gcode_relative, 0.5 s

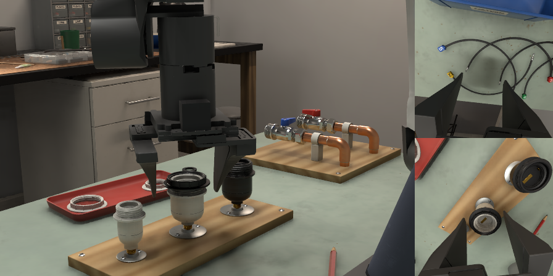R 307 -125 71, 0 -1 -100, -61 -79 1, 70. L 399 296 113, -4 -1 -100, 6 100 -1, 75. Camera -159 357 288, 65 -73 -24, -75 -66 -2

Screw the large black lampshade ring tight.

T1 G91 G1 X-2.9 Y-0.6 Z-0.1 A-0.2 B0.2 C11.4 S50.2
